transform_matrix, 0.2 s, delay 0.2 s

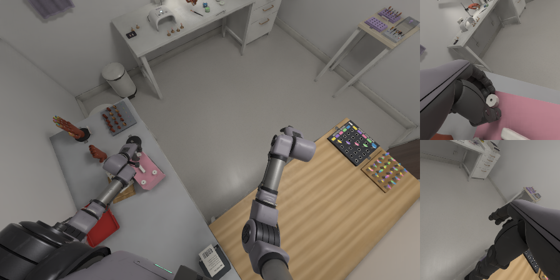R 597 -185 315, 0 0 -100, 100 0 0, 96, tips 15 -12 123, 26 105 124, 5 106 125, -16 106 122, -40 102 103. L 305 500 133, -1 1 -100, -92 -39 0, 31, tips 15 -24 125, 23 -70 125, 5 -70 125, -11 -40 66, -27 -38 59. Base. Camera 212 21 1052, 34 14 -93, 38 -93 0
right matrix: 0.000 1.000 0.000 0.597 1.000 0.000 0.001 -0.185 0.001 0.000 -1.000 0.315; gripper: 0.096; thumb: 0.015 -0.012 0.123; index: 0.026 0.105 0.124; middle: 0.005 0.106 0.125; ring: -0.016 0.106 0.122; little: -0.040 0.102 0.103
left matrix: 0.389 -0.921 -0.005 0.305 -0.921 -0.389 0.007 0.500 -0.009 0.002 -1.000 0.133; gripper: 0.031; thumb: 0.015 -0.024 0.125; index: 0.023 -0.070 0.125; middle: 0.005 -0.070 0.125; ring: -0.011 -0.040 0.066; little: -0.027 -0.038 0.059
base: 0.000 0.000 0.000

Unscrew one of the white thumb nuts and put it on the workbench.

right matrix: 0.000 1.000 0.000 0.597 1.000 0.000 0.000 -0.185 0.000 0.000 -1.000 0.315
left matrix: -0.130 -0.992 -0.005 0.305 -0.992 0.130 -0.001 0.501 0.002 0.005 -1.000 0.133; gripper: 0.032; thumb: 0.015 -0.023 0.124
